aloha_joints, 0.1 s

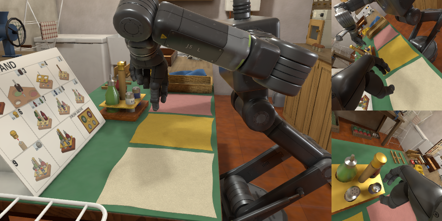R joints 115 -5 -97 91 85 -114 145, 442 48 126, 1 -2 -100, 58 -82 2, 35, tips 15 22 124, 24 72 126, 6 72 125, -10 40 66, -22 39 60. L joints 106 82 -78 81 128 -112 -86, 368 473 182, -1 0 -100, 17 98 0, 37, tips 15 -20 124, 24 -72 125, 6 -72 125, -10 -40 66, -22 -39 60. Torso joints 193. Base. Camera 364 1066 385, -2 -93 -36, -100 3 0
[1.854, 1.432, -1.362, 1.418, 2.228, -1.961, -1.506, 0.39, 0.015, -0.020, 0.124, 0.024, -0.072, 0.125, 0.006, -0.072, 0.125, -0.010, -0.040, 0.066, -0.022, -0.039, 0.060, 2.007, -0.083, -1.685, 1.583, 1.490, -1.997, 2.528, 0.37, 0.015, 0.022, 0.124, 0.024, 0.072, 0.126, 0.006, 0.072, 0.125, -0.010, 0.040, 0.066, -0.022, 0.039, 0.060, 0.193, 0.000, 0.000, 0.000]

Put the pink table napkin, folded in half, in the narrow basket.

[1.847, 1.432, -1.367, 1.418, 2.226, -1.955, -1.512, 0.39, 0.015, -0.020, 0.124, 0.023, -0.073, 0.125, 0.006, -0.073, 0.125, -0.010, -0.040, 0.065, -0.021, -0.040, 0.059, 2.060, -0.052, -1.663, 1.702, 1.507, -1.954, 2.469, 0.37, 0.015, 0.022, 0.124, 0.024, 0.072, 0.126, 0.006, 0.072, 0.125, -0.010, 0.040, 0.066, -0.021, 0.039, 0.060, 0.195, 0.000, 0.000, 0.000]
